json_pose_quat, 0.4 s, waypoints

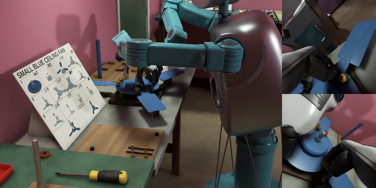R 465 -65 76, 0 0 -100, 97 -23 0, 7, tips 7 36 123, 24 58 125, 6 58 123. L 468 53 74, 0 -1 -100, 100 8 0, 7, tips 25 -35 123, 23 -60 125, 5 -54 123. Base. Camera 146 1512 616, 22 -91 -36, -97 -23 -2
{"right": {"position": [0.465, -0.065, 0.076], "rotation": [0.002, -0.786, -0.619, 0.001], "gripper": 0.007, "thumb": [0.007, 0.036, 0.123], "index": [0.024, 0.058, 0.125], "middle": [0.006, 0.058, 0.123]}, "left": {"position": [0.468, 0.053, 0.074], "rotation": [0.002, 0.678, 0.735, -0.003], "gripper": 0.007, "thumb": [0.025, -0.035, 0.123], "index": [0.023, -0.060, 0.125], "middle": [0.005, -0.054, 0.123]}, "base": [0.000, 0.000, 0.000]}

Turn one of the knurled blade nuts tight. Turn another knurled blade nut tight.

{"right": {"rotation": [0.000, -0.814, -0.581, 0.001], "gripper": 0.000, "thumb": [0.020, 0.049, 0.118], "index": [0.022, 0.051, 0.122], "middle": [0.006, 0.056, 0.122]}, "left": {"position": [0.467, 0.055, 0.075], "rotation": [0.000, 0.713, 0.701, -0.002], "gripper": 0.000, "thumb": [0.011, -0.053, 0.116], "index": [0.021, -0.048, 0.120], "middle": [0.006, -0.052, 0.122]}}
